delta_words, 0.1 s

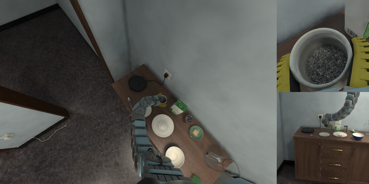R 228 957 294, 77 58 26, 32 1 -95, 84. Base. Camera 1040, 0 93 36, 100 0 0

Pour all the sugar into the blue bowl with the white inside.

R left 29 up 12 near 30 cw 4 tipright 1 close 10 B500500500
